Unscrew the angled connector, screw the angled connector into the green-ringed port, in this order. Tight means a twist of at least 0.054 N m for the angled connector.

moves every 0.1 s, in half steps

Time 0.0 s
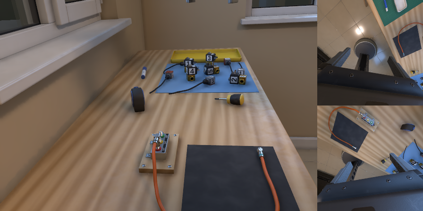C523 R527512408500600500440500580110e570429452 L587509296500600500440500580110e648417278

R500500500500500500489
R490506490500494500500
R471514478500484500472
R453530463500474500500
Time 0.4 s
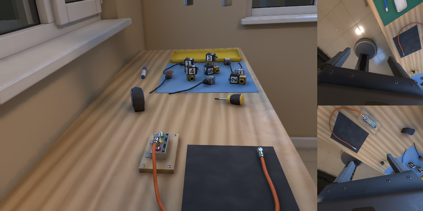C523 R525513406500600500436500577095e568429449 L587509296500600500440500580110e648417278

R437548450500466500466
R429568445500462500500
R424582441499456502472
R426594445499454502500
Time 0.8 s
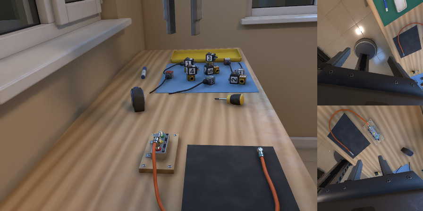C523 R509528394501600500417500555041e556433435 L586510296500600500440500580110e648417278

R430604446499452502487
R438608453499454502500
R449604461499458502500
R462594470499464502500
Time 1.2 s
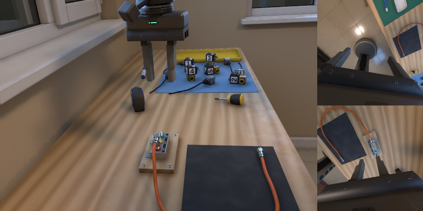C523 R498549385501600501404501528034e544445419 L586510296500600500440500580110e648417278

R473578479499470502500
R486552488499480502500
R495524497499490502500
hold
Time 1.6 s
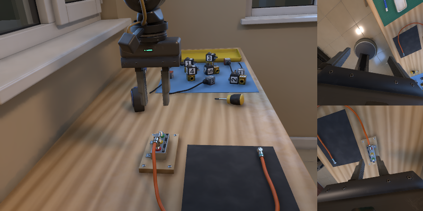C523 R495558383501600500401501516034e539452413 L586510296500600500440500580110e648417278

hold
hold
R500502500 L501502498
R500512500e500510500 L500512500e500512500
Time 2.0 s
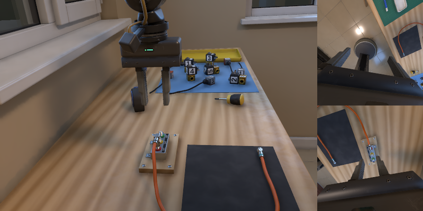C523 R495558383500600500401500516034e539452414 L586510296500600500440500580110e648417278

R500528500e500528500 L500528500e500528500
R500542500e500542500 L500542500e500542500
R498546499e500544500 L500544500e500546500
R500538500e502538501 L500538500e502540501
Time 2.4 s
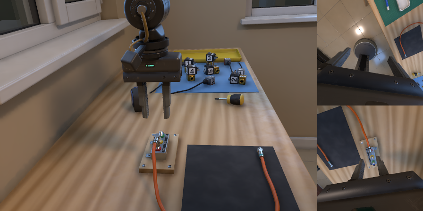C523 R495566383500600500401500516034e539459413 L586518296500600500440500580110e648424278

R501520498 L500520500e502522501
L503506499
hold
hold
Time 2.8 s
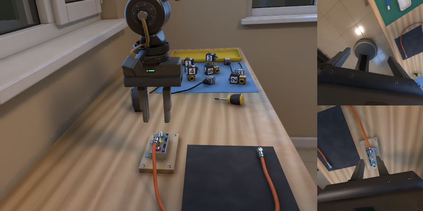C523 R495568383500600500401500516034e539462413 L587519296500600500440500580110e648426278

hold
hold
R496520499500498500494
R493538500500498500489
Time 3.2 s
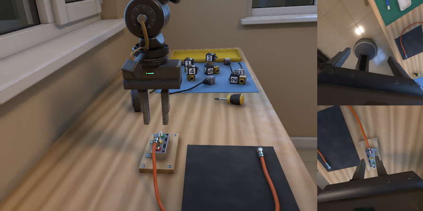C523 R495569383500600500401500516029e539463413 L587519296500600500440500580110e648426278

R493554500500508500500
R496556499500520500500
R500548500500536500500
R500534500499546502500
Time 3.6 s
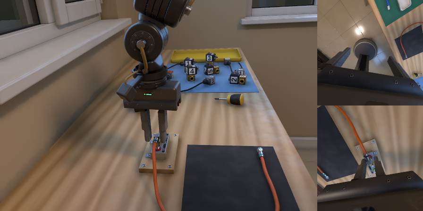C523 R493580383501600500405500532023e536470412 L586520296500600500440500580110e648426278

R502522501499552502500
R502516501500548500500
R500508500500532500500
hold
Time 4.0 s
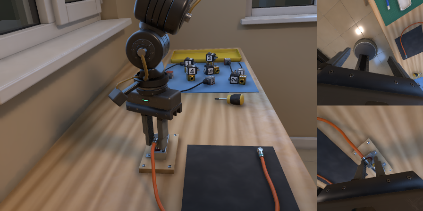C523 R494583383500600500417500556023e535475413 L587519296500600500440500580110e648426278

hold
L500500500
hold
R501500498500504500477
R501500498500512500500
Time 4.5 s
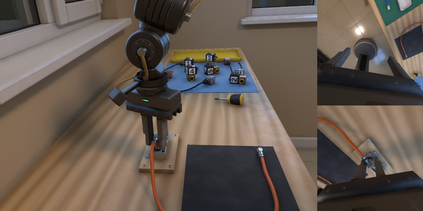C523 R494583383500600500418500557023e535475414 L587519296500600500440500580110e648426278

R503500499500504500500
R502500501500482500500
R501500503500446500500
R499500502500408500500
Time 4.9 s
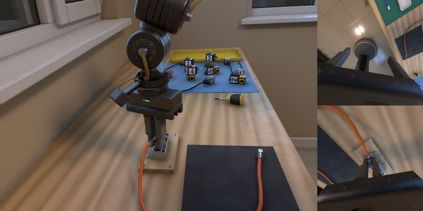C523 R494583383500600500411500546012e535474413 L587519296500600500440500580110e648426278

R499500502500382500500
R499500502500370500500
R499500502502404501510e502492489
R499500502502468501509
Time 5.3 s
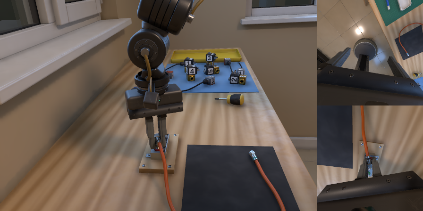C523 R494583383500600500404500472012e535471409 L587520296500600500440500580110e648426278

R499500502500538500500
R499500502500590500500
R500500500500618500500
R501500498500628500500
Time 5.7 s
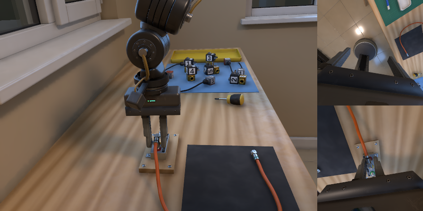C523 R494583383500600500402500520021e535474413 L586519296500600500440500580110e648427278

R501500498500594500479
R500500500500530500500
R499500502500460500500
R500500500500408500500
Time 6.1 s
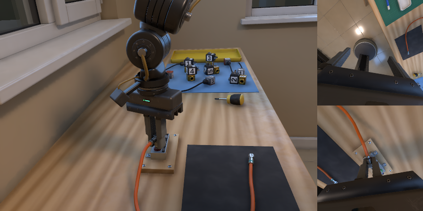C523 R494583383500600500412500547012e535475414 L587519296500600500440500580110e648426278

R500500500500380500500
R499500502500370500500
R499500502500406500510
R499500502500468500509
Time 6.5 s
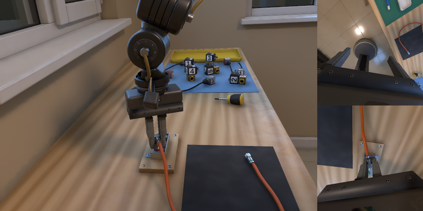C523 R494583383500600500404500472013e535472410 L587519296500600500440500580110e648427278

R499500502500538500500
R500500500500590500500
R500500500500620500500
R500500500500628500500
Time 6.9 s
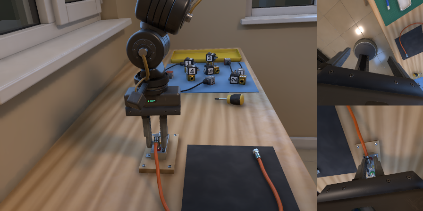C523 R494583383500600500402500519021e535474413 L586519296500600500440500580110e648427278

R500500500500594500479
R501500498500530500500
R500500500500462500500
R500500500500410500500
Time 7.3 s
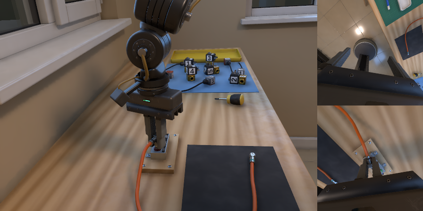C523 R494583383500600500412500547012e535476415 L587519296500600500440500580110e648426278

R500500500500382500500
R499500502502370501500
R499500502502404501510
R499500502500470500509
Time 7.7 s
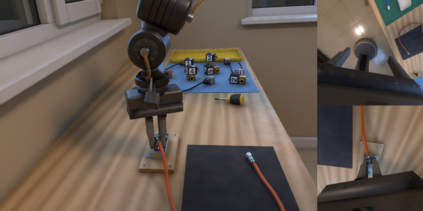C523 R494583383500600500404500471012e535472410 L587519296500600500440500580110e648427278

R499500502500540500500
R499500502500592500500
R499500502500620500500
R499500502500630500500
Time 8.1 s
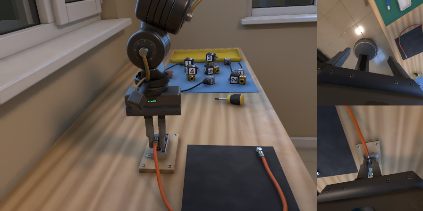C523 R494583383500600500402500520017e535474413 L587520296500600500440500580110e648427278

R500500500500594500483
R501500498500532500500
R500500500500460500500
R500500500500408500500
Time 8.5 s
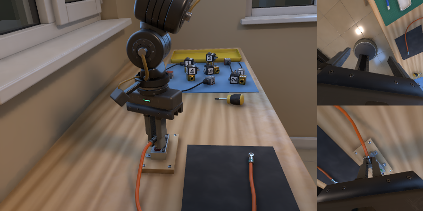C523 R494583383500600500415500553012e535476415 L587519296500600500440500580110e648426278

R500500500500380500500
R499500502502372501500
R499500502502408501510
R499500502500470500500
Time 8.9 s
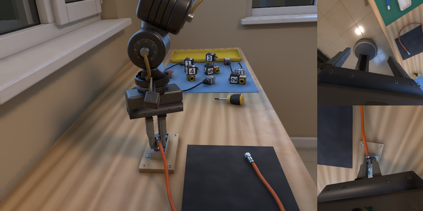C523 R494583383500600500404500472012e535472410 L587519296500600500440500580110e648427278

R499500502500540500500
R499500502500590500500
R500500500502620501500
R501500498500628500500
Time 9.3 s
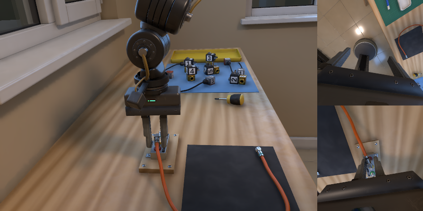C523 R494583383500600500400500509022e535474414 L586520296500600500440500580110e648427278

R501500498500594500478
R500500500500530500500
R500500500500460500500
R500500500500408500500
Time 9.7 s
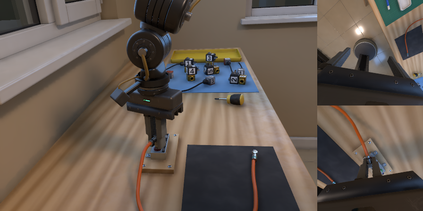C523 R494583383500600500415500553012e535476415 L587519296500600500440500580110e648426278

R500500500500380500500
R500500500502372501500
R500500500502396501500
R500500500500446500500
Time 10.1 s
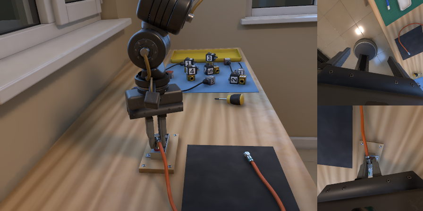C523 R494583383500600500405500470012e535472411 L587519296500600500440500580110e648427278

R498500499500484500500
hold
hold
hold
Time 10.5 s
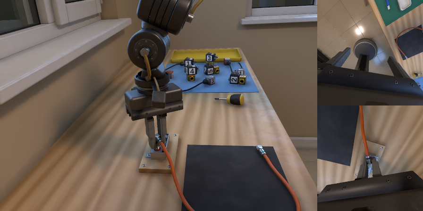C523 R494583383500600500407500463012e535472410 L587519296500600500440500580110e648427278

R500500500500516500510
R500500500500540500509
R500500500500576500500
R500500500500608500500
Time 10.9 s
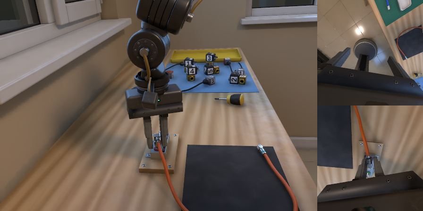C523 R494583383500600500401500489021e535473412 L587520296500600500440500580110e648427278

R500500500500624500500
R500500500500618500479
R500498500500562500500
R500500500500496500500
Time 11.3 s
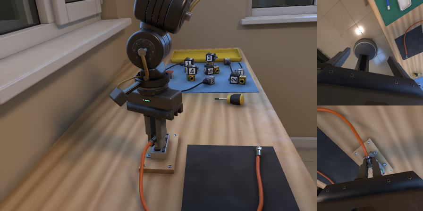C523 R494583383500600500417500556012e534476416 L587519296500600500440500580110e648427278

R500500500500432500500
R500500500500392500500
R500500500500374500500
R499500502500382500510
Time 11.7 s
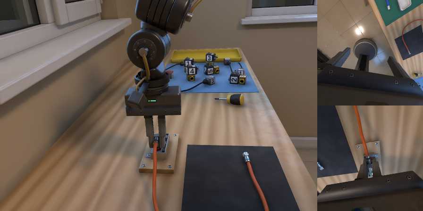C523 R494583383500600500400500497012e535473412 L587519296500600500440500580110e648426278

R499500502500438500509
R499500502502504501500
R500500500502568501500
R500500500500606500500
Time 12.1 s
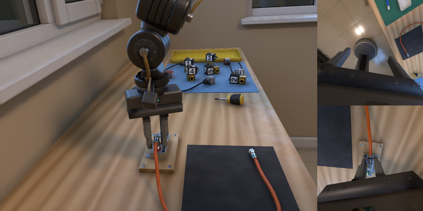C523 R494583383500600500401500488021e535473412 L586520296500600500440500580110e648427278

R500500500500626500500
R502500501500620500479
R501498498500562500500
R500500500500496500500
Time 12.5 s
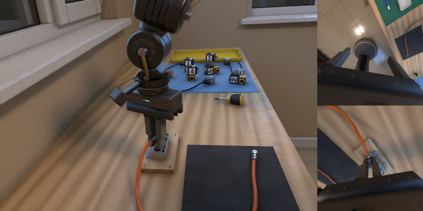C523 R494583383500600500417500556012e534477416 L587520296500600500440500580110e648427278

R500500500500432500500
R500500500500392500500
R500500500500372500500
R499500502500380500510
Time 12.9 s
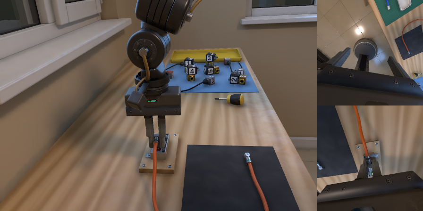C523 R494583383500600500400500498012e535473412 L587519296500600500440500580110e648426278

R499500502500438500509
R499500502500504500500
R499500502500568500500
R499500502502608501500
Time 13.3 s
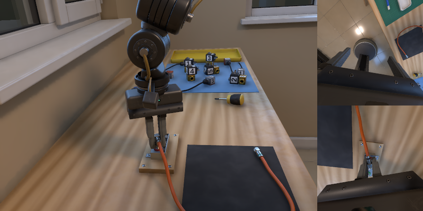C523 R494583383500600500401500487012e535473412 L587520296500600500440500580110e648427278

R499500502502628501500
R500500500500620500479
R501498498498564499500
R500500500500496500500
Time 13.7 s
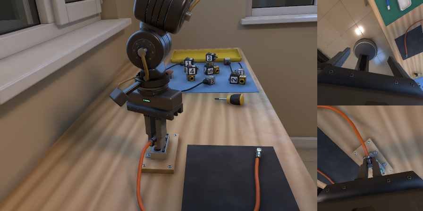C523 R494583383500600500418500557012e534477416 L587519296500600500440500580110e648427278

R500500500500432500500
R500500500500392500500
R500500500500374500500
R500500500500382500510
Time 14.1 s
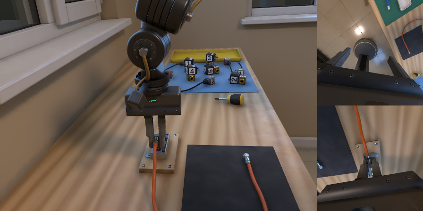C523 R494583383500600500400500498012e535473413 L587519296500600500440500580110e648426278

R500500500500436500509
R499500502500504500500
R499498502500568500500
R500498500502606501500
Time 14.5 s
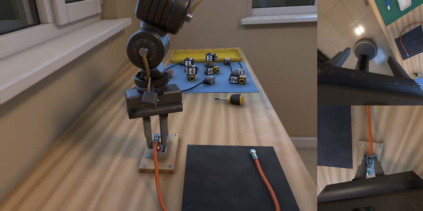C523 R494583383500600500401500488021e535473412 L586520296500600500440500580110e648427278

R501500498502626501500
R501500498500620500479
R500500500500564500500
R499500502500496500500
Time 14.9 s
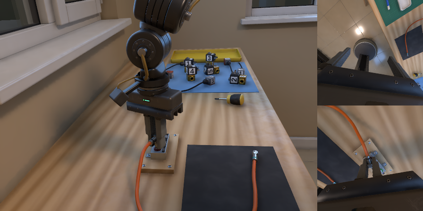C523 R494583383500600500418500557012e534477416 L587520296500600500440500580110e648427278

R500500500500432500500
R500500500500392500500
R500500500500374500500
R499500502500380500510
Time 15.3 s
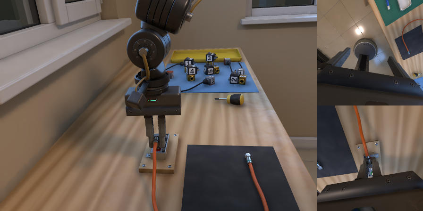C523 R494583383500600500400500498012e535474413 L587519296500600500440500580110e648426278

R499500502500436500509
R499500502500504500500
R500500500500568500500
R500500500500608500500
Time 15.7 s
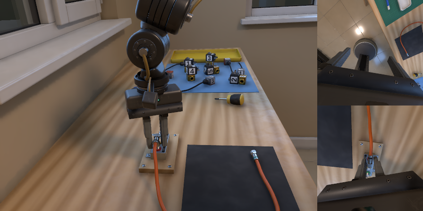C523 R494583383500600500401500487021e535473412 L586520296500600500440500580110e648427278

R500500500500628500500
R502500501500618500479
R501500498500562500500
R500500500501496498500
